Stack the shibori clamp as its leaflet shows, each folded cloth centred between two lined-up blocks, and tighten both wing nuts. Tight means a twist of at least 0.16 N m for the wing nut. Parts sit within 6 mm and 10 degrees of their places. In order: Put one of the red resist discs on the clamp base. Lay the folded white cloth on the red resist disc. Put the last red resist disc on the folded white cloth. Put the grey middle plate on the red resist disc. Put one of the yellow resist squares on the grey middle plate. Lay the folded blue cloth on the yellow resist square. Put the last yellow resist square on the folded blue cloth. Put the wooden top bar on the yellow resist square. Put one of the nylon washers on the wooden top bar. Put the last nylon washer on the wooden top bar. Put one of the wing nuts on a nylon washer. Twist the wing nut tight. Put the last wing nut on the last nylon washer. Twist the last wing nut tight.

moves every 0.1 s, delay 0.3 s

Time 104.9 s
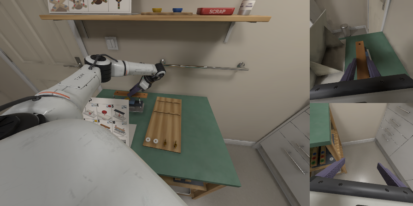C542 R621648231538571560585500447128e538603143 L453607392426567508510500600039e445541343 E542542

hold
hold
hold
hold
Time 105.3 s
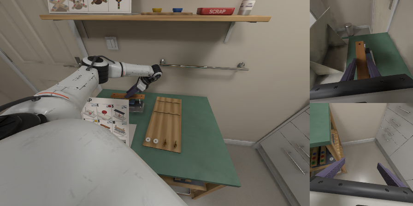C542 R621648231538571560585500447128e538603143 L451609390426567506507500600039e444542342 E542542

hold
L495500507
L490502514
L488503516500500499500
L490503514
L493504510
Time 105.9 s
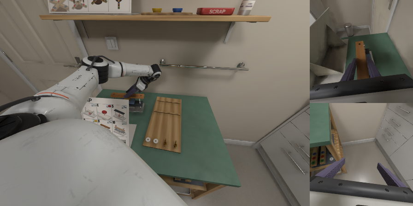C542 R621648231538571560585500447128e538603143 L448609394426567505507500600039e444542342 E542542

L497506505500500500500
L499504502
hold
hold
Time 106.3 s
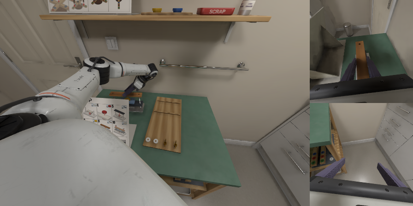C542 R621648231538571560585500447128e538603143 L445611398427568505507500600039e445543342 E542542

hold
L500500500
L500501500
L500502499
L500503499
L500504500
L500504500
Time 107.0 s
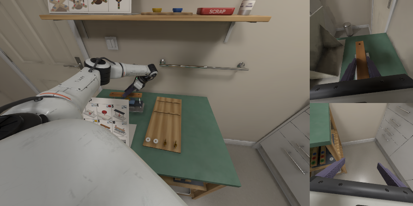C542 R621648231538571560585500447128e538603143 L445612398427568505507500600039e445544342 E542542

L500503500
L500502500
hold
L500501500
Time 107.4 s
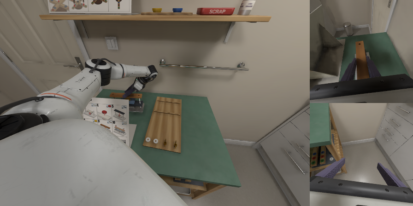C542 R621648231538571560585500447128e538603143 L445614398427568505507500600039e446544342 E542542

hold
hold
L500506500
L500511500
